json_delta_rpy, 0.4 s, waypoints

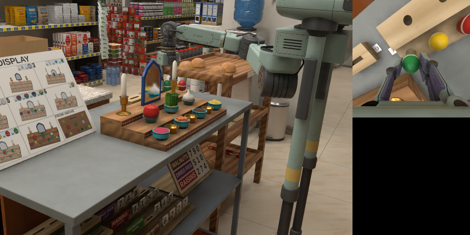R 774 -222 67, 0 0 -100, -51 -86 0, 40. Base. Camera -90 1248 475, 46 -83 -31, -87 -50 5

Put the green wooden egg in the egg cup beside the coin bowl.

{"arm": {"position": {"x": -69.4, "y": 14.1, "z": 41.4}, "rotation": {"roll": 0.2, "pitch": 0.0, "yaw": -6.6}, "grip": 0.29}, "base": {"forward": 0.0, "left": 0.1, "turn_left": 0.0}}
